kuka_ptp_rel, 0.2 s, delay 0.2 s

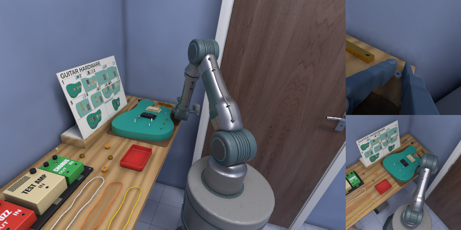R joints 48 42 125 -151 62 -11, 375 -545 16, 25 -93 -29, -96 -28 7, 15. Torso joints 98. Base. Camera 85 601 575, 26 -84 -47, -94 -34 9

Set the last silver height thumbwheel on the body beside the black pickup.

PTP_REL {A1 -0.21, A2 -5.83, A3 2.53, A4 0.65, A5 -5.17, A6 -0.09}
GRIP(10.4)
